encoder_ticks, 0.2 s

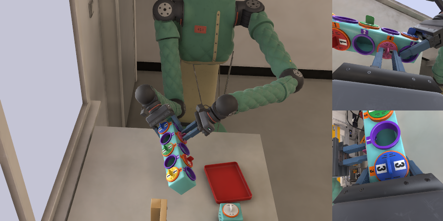R joints 38 -8 17 104 29 -101 12, 902 -219 998, 63 56 -54, 8 -74 -67, 81. L joints 78 15 -68 72 -82 63 -35, 948 -168 1035, 8 -74 -67, -99 -11 0, 25. Torso joints 629. Camera 2148 -302 2102, -79 3 -62, 2 100 3
2481,1959,2243,3234,2378,901,2184,81,2933,2220,1274,2866,1116,2759,1651,25,629

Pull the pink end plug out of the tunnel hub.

2479,1958,2244,3236,2380,907,2180,71,2934,2221,1272,2868,1113,2758,1651,3,629
